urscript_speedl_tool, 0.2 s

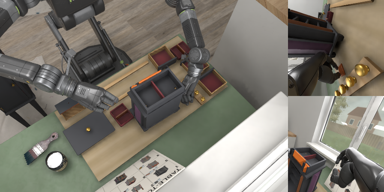R -97 799 360, 61 79 1, 70 -53 -47, 8, tips 17 29 106, 19 60 107, 6 44 68, -10 41 60, -20 38 55. L 219 1081 484, 35 82 -46, 82 -3 57, 1, tips 15 -36 124, 16 -59 126, 6 -44 74, -10 -40 66, -22 -39 59. Base. Camera 1887, 1 90 43, 100 -1 0

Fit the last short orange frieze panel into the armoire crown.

speedl(in_tool([0.002, 0.000, 0.000, 0.00, 0.00, 0.00]), a=5) # right
rq_move(235) # right
set_thumb([0.000, 0.000, 0.000]) # right
set_index([0.000, 0.000, 0.000]) # right
set_middle([0.000, 0.000, 0.000]) # right
set_ring([0.000, 0.000, 0.000]) # right
set_little([0.000, 0.000, 0.000]) # right
speedl(in_tool([0.087, -0.003, -0.062, 0.00, 0.01, -0.04]), a=5) # left
rq_move(252) # left
set_thumb([0.000, 0.000, 0.000]) # left
set_index([0.000, 0.000, 0.000]) # left
set_middle([0.000, 0.000, 0.000]) # left
set_ring([0.000, 0.000, 0.000]) # left
set_little([0.000, 0.000, 0.000]) # left
set_base([0.000, 0.000, 0.00])
